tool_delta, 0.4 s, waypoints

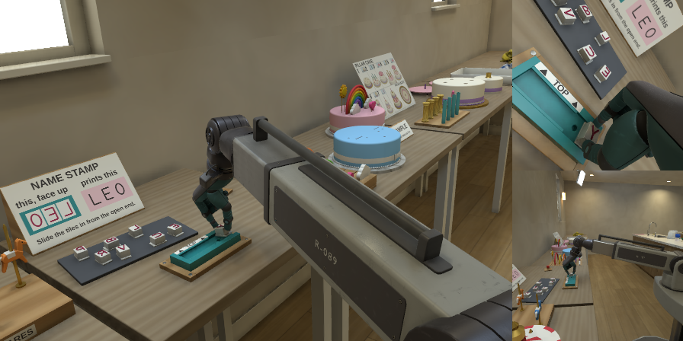R -105 449 898, 28 96 2, -78 22 59, 4, tips 16 30 122, 16 66 123, 7 33 70, -8 29 64, -17 31 57. Base. Camera 1358, -2 34 94, 100 6 0

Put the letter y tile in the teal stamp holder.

R502500504482499504496t502523490i503477493m500500500r500499499l502499502 B500500500
